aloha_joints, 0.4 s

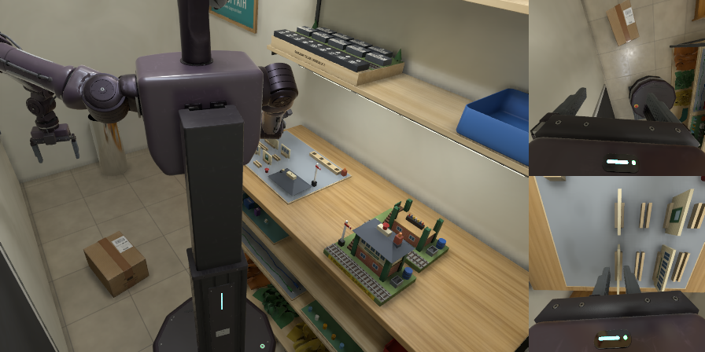R joints 35 9 13 56 43 -90 98, 576 -424 87, 3 -2 -100, -38 92 -2, 24. L joints -48 121 12 96 -48 16 118, 437 462 173, 0 0 -100, 0 -100 0, 110. Torso joints 860. Base. Camera -838 134 941, 76 -28 -59, -31 -95 5
[-0.835, 2.109, 0.210, 1.670, -0.843, 0.286, 2.066, 1.00, 0.604, 0.163, 0.230, 0.976, 0.754, -1.563, 1.715, 0.22, 0.860, 0.000, 0.000, 0.000]

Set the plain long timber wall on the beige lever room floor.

[-0.832, 2.107, 0.208, 1.672, -0.844, 0.285, 2.066, 1.00, 0.702, 0.149, 0.239, 0.816, 0.711, -1.503, 1.849, 0.22, 0.860, 0.000, 0.000, 0.000]
